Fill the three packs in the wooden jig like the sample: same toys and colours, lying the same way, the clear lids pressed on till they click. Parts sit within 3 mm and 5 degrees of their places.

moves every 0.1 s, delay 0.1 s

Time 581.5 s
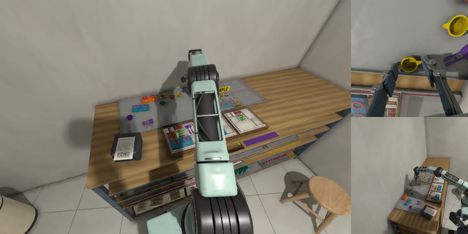C545 R534642444511599509434500575053e522558351

R500501500500500500494
hold
hold
hold
R500489500
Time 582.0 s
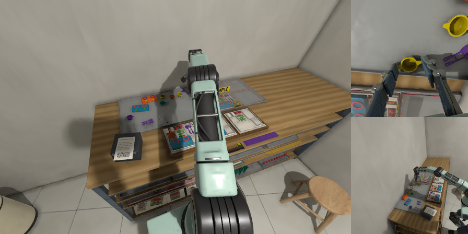C545 R534642444511599509434500575053e522558351

R500477498500501500500
R500473487500502500500
R498478474500503500500
R496485458500505500500
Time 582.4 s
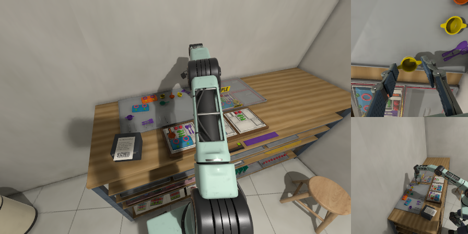C545 R534633440511599509435500576053e522552348

R495493446499507500500
R496498440499507500500
R496500441498507500500e497461462
R495501441498508501500
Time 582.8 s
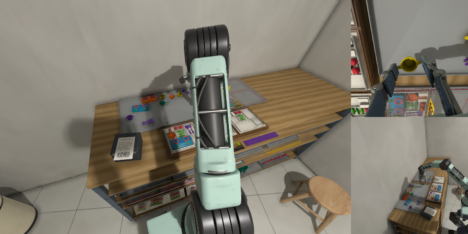C545 R532630417512599509443499582053e518529332

R495501441498509501500
R495500441499509500500
R495500442499508499500
R495500441498508500500
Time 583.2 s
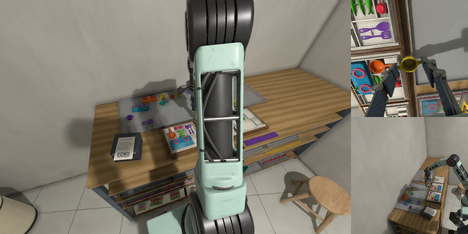C545 R530630391512599508454499589053e517514314

R495501442498507500500
R496501445498506500500
R495502449499506500500
R497503462499505500500
